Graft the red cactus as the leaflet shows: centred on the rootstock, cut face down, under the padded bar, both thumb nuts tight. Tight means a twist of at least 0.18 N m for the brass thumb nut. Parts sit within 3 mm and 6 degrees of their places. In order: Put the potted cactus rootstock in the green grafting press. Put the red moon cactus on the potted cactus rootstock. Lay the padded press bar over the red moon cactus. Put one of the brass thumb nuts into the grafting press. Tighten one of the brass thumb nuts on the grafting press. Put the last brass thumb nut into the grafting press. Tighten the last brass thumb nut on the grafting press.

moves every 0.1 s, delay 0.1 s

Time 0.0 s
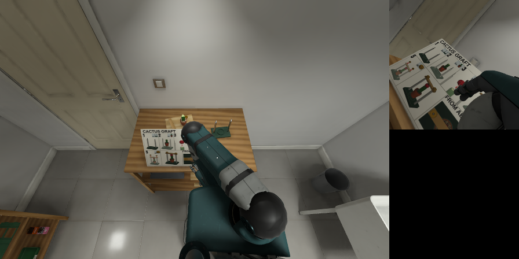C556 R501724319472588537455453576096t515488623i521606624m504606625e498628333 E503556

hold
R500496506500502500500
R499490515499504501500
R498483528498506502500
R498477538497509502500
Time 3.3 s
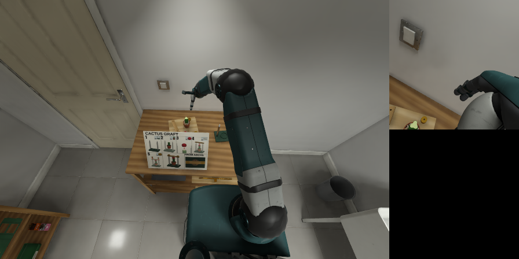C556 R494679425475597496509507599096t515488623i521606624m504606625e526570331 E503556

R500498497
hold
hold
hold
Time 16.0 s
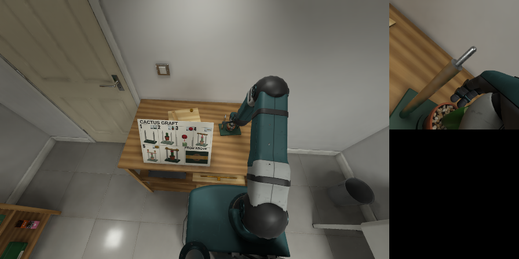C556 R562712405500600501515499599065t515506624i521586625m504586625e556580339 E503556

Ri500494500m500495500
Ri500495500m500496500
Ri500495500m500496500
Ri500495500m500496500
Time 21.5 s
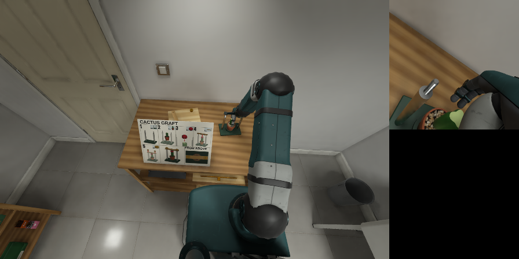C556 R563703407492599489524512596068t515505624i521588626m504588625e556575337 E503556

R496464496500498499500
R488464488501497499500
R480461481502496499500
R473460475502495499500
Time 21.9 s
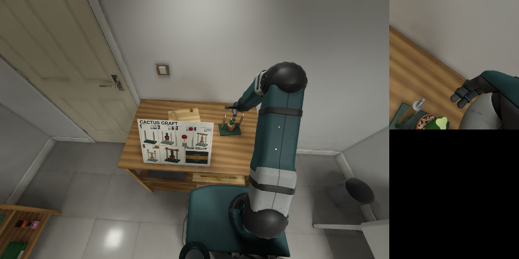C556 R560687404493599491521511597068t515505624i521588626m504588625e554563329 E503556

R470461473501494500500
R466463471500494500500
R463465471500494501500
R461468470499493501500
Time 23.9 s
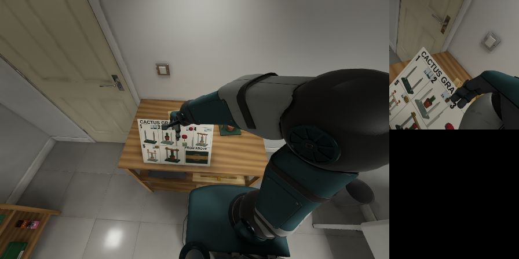C556 R474643344484597484467511594068t515505624i521588626m504588625e535530275 E503556

R469497479507494510500
R482499487
hold
R496500498500500501500
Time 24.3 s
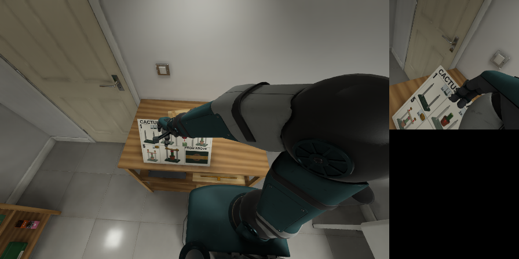C556 R464642338476596489460500592068t515505624i521588626m504588625e534530273 E503556

hold
hold
hold
R500500500 B500500497
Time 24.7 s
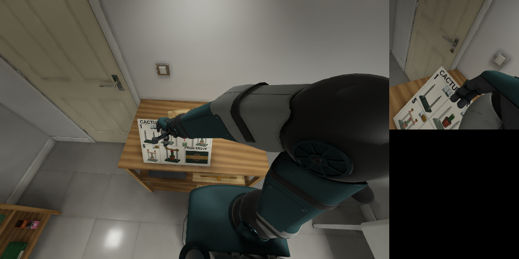C556 R463642337475596489460500592068t515505624i521588626m504588625e534530273 E503556

B499500491
B498500483
B496500476
R501500500 B495500469
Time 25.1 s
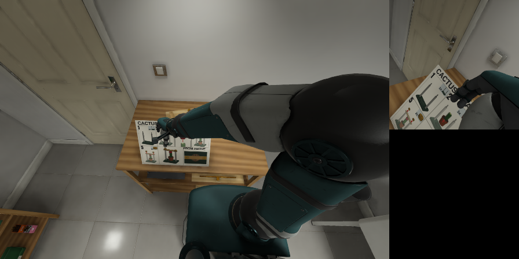C556 R463642337475596489460500592068t515505624i521588626m504588625e533530273 E503556

B494500462
B494500456
B493500451
B492500445
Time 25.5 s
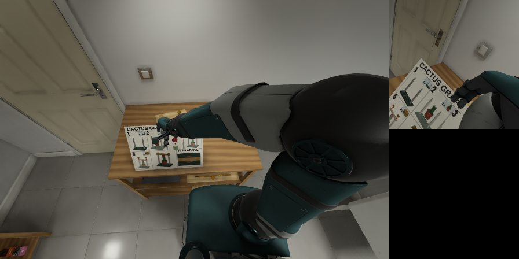C556 R464642337475596489460500592068t515505624i521588626m504588625e534530273 E503556

B490501439
R501499500 B489501433
B489501428
B489501424
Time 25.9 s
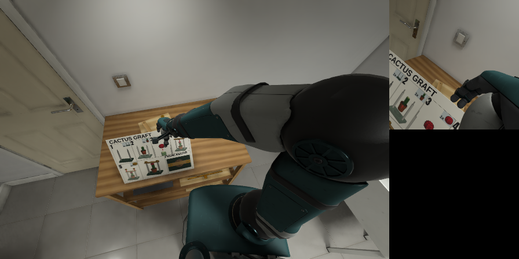C556 R464642337475596489460500592068t515505624i521588626m504588625e533530273 E503556

B488501420
R500500501 B487501416
B487501413
B487501411
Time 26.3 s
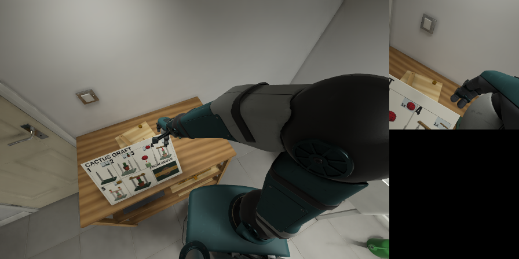C556 R464642338475596489460500592068t515505624i521588626m504588625e533530273 E503556

B486501409
B486501408
B486501407
R501500500 B486501406
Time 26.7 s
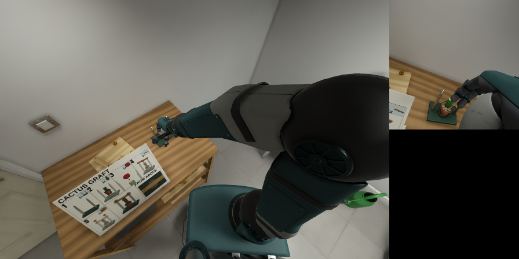C556 R464642338475596489460500592068t515505624i521588626m504588625e533530273 E503556

B486501406
B486501407
B486501409
B486501411
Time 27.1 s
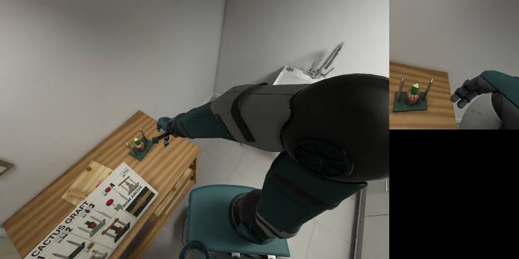C556 R464642338475596489460500592068t515505624i521588626m504588625e534530273 E503556

B487501414
B487501417
B488501421
R500500500 B488501424
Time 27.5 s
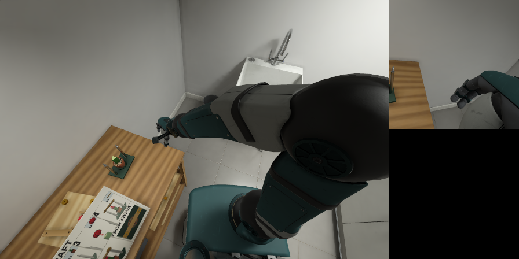C556 R464642338475596489460500592068t515505624i521588626m504588625e534530273 E503556

B489501429
R500500500 B490501434
B491501440
B492501446
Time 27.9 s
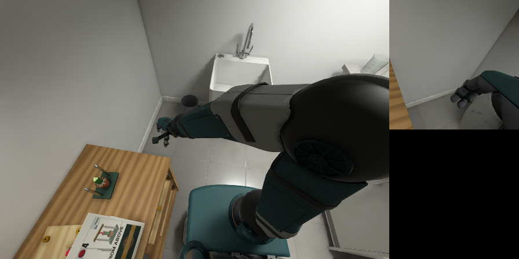C556 R464642338475596489460500592068t515505624i521588626m504588625e533530273 E503556

R500500500 B493501452
B493500459
R500500500 B494500465
B495500471
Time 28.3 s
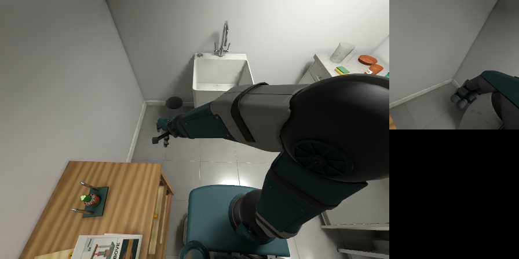C556 R464642337475596489460500592068t515505624i521588626m504588625e533530273 E503556

B497500478
R500500500 B498500486
B499500492
B503500497
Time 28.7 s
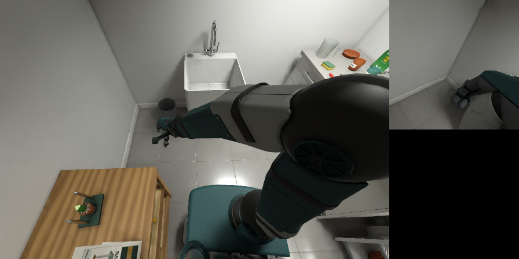C556 R463642337475596489460500592068t515505624i521588626m504588625e534530273 E503556

B512500498
B526500497
B540500495
B552500494
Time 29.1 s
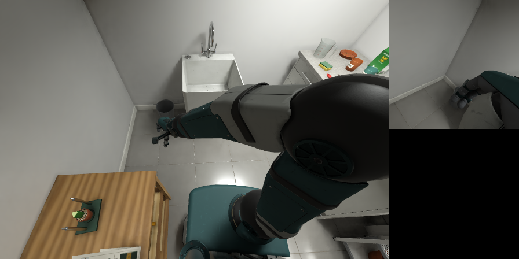C556 R464642338475596490460499592068t515505624i521588626m504588625e534530272 E503556

B560500492
B565500490
B565500488
B562500488
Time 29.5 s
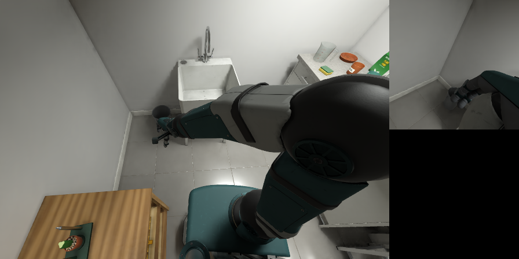C556 R464642337475596489460500592068t515505624i521588626m504588625e534530269 E503556

B556500489
B546500491
B534500493
B520500496
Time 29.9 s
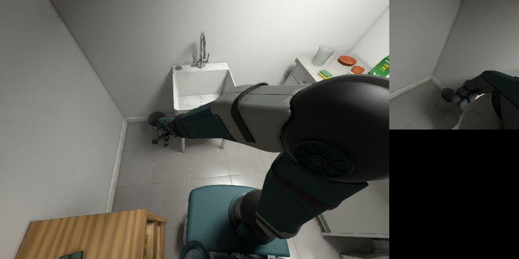C556 R463643337475596489460500592068t515505624i521588626m504588625e533530270 E503556

hold
hold
R500499498
hold
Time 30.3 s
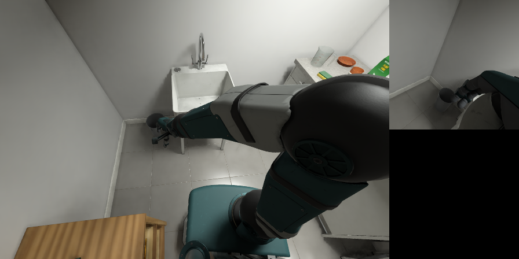C556 R463642337475596489460500592068t515505624i521588626m504588625e534530273 E503556

hold
B501500501
B504500505
B508500510
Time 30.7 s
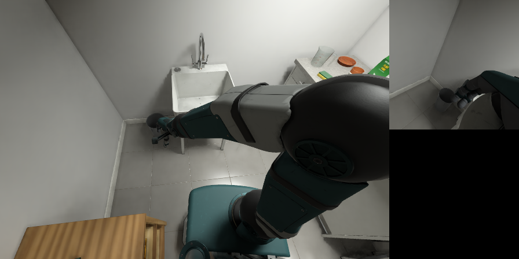C556 R463642337475596489460500592068t515505624i521588626m504588625e534530273 E503556

B513500517
B518500523
B523501529
R499500500 B527501535
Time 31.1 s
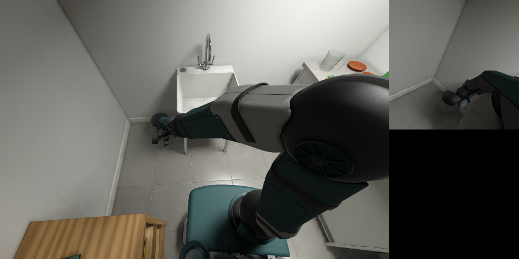C556 R463642337475596489460500592068t515505624i521588626m504588625e534530272 E503556

B532501540
B537501545
B541502551
B544502556
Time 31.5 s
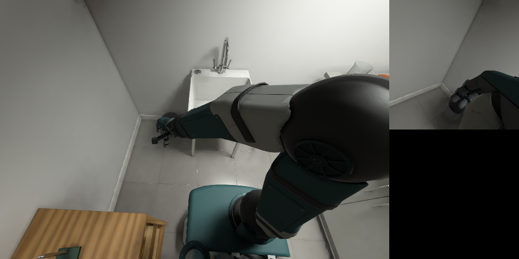C556 R463642337475596489460500592068t515505624i521588626m504588625e534530271 E503556

B548503560
B552503564
R500500500 B555503568
B558504572
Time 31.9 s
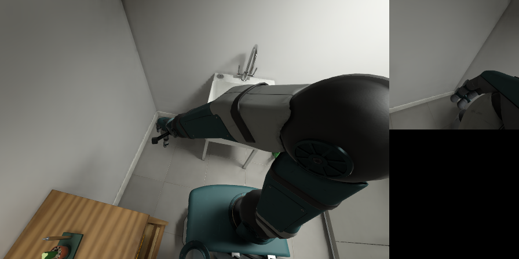C556 R463642337475596489460500592068t515505624i521588626m504588625e534530270 E503556

B561504577
B564505579
R499501501 B565505581
B567505584
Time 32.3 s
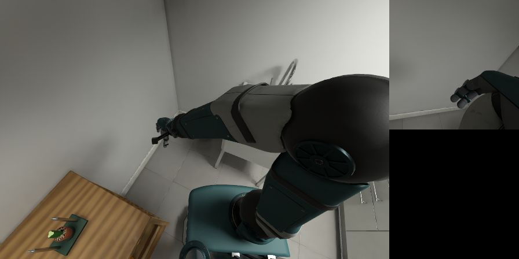C556 R463642337475596489460500592068t515505624i521588626m504588625e534530269 E503556

B569506585
B571506587
R499500500 B572506588
B572506589
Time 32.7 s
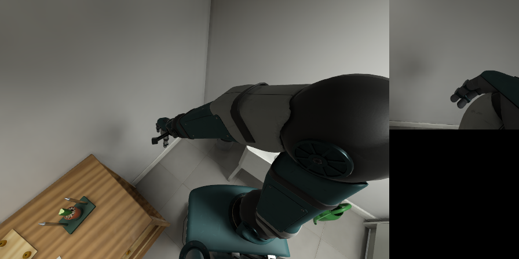C556 R463642337475596489460500592068t515505624i521588626m504588625e534530269 E503556

B572507590
B572507590
B572506588
B571506586
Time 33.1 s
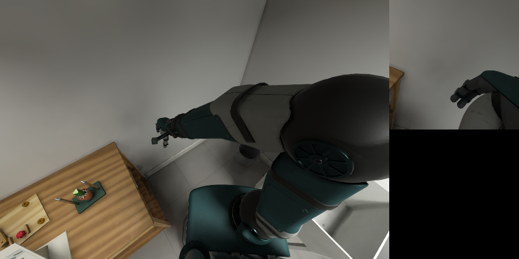C556 R463642337475596489460500592068t515505624i521588626m504588625e534530269 E503556

B570506586
B569506586
B567506583
B565506580
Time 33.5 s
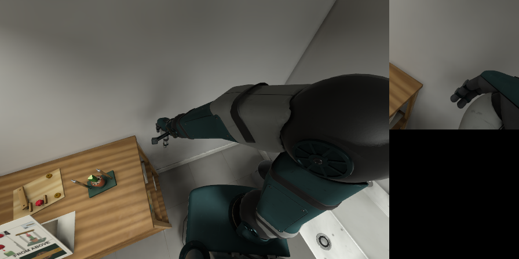C556 R463642337475596489460500592068t515505624i521588626m504588625e534530269 E503556

B563506577
B561505573
B558505569
B554504565
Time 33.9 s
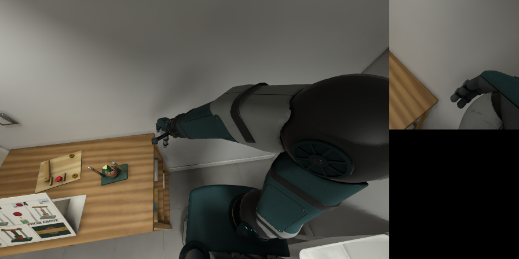C556 R463642337475596489460500592068t515505624i521588626m504588625e533530273 E503556

B551504561
B547503556
R500500500 B544503551
B540503545
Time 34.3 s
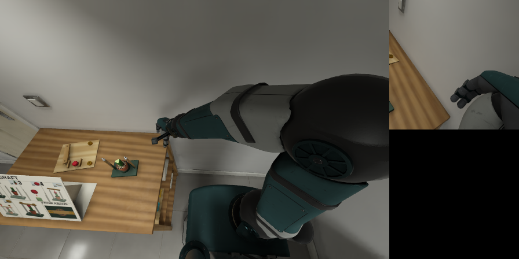C556 R463642337475596489460500592068t515505624i521588626m504588625e534530270 E503556

B536502540
B531502533
B526501528
B522501522
